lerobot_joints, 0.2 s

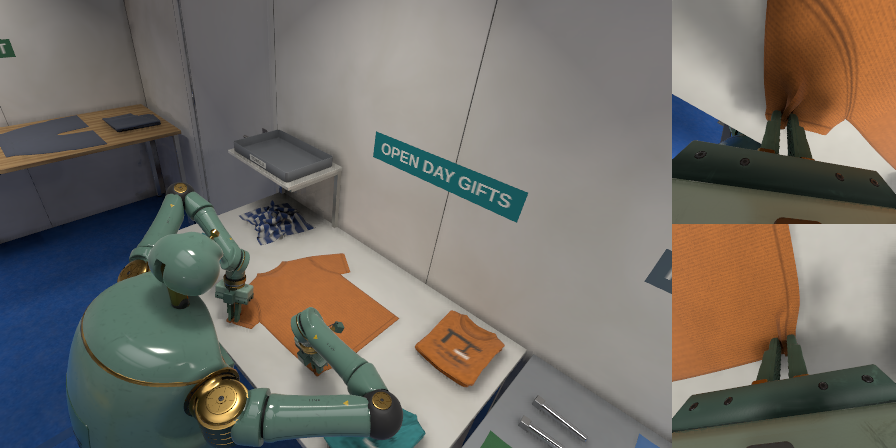R joints 111 45 -95 135 -134 104 55, 443 -156 16, 18 0 -98, 4 -100 1, 11. L joints -41 134 54 141 126 -69 -45, 344 158 16, -19 -14 -97, 57 -82 1, 11. Torso joints 154. Base. Camera -9 -687 997, 56 61 -56, 76 -65 5
{"right_j1.pos": 111.3, "right_j2.pos": 45.4, "right_j3.pos": -95.3, "right_j4.pos": 134.6, "right_j5.pos": -133.7, "right_j6.pos": 104.0, "right_j7.pos": 54.6, "right_grip.pos": 10, "left_j1.pos": -41.2, "left_j2.pos": 134.1, "left_j3.pos": 53.9, "left_j4.pos": 140.7, "left_j5.pos": 126.2, "left_j6.pos": -69.3, "left_j7.pos": -44.9, "left_grip.pos": 10, "t1.pos": 154.2, "forward.pos": 0.0, "left.pos": 0.0, "turn_left.pos": 0.0}

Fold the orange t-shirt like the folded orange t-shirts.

{"right_j1.pos": 110.8, "right_j2.pos": 45.0, "right_j3.pos": -95.1, "right_j4.pos": 134.0, "right_j5.pos": -133.4, "right_j6.pos": 103.6, "right_j7.pos": 54.7, "right_grip.pos": 7, "left_j1.pos": -41.5, "left_j2.pos": 134.3, "left_j3.pos": 53.8, "left_j4.pos": 140.7, "left_j5.pos": 125.6, "left_j6.pos": -69.0, "left_j7.pos": -44.7, "left_grip.pos": 7, "t1.pos": 153.9, "forward.pos": 0.0, "left.pos": 0.0, "turn_left.pos": 0.0}
